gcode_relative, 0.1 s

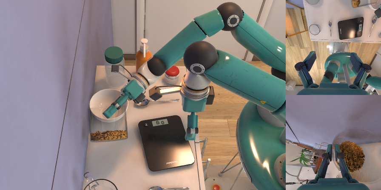R 708 13 201, 68 69 -25, 26 -54 -80, 7. L 480 163 369, 0 0 -100, 0 -100 0, 96. Camera 609 687 1114, -1 -64 -77, -100 0 1

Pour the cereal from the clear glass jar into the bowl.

T1 G91 G1 X2.6 Y-4.9 Z0.3 A2.6 B0.4 C-1.4 S0.0
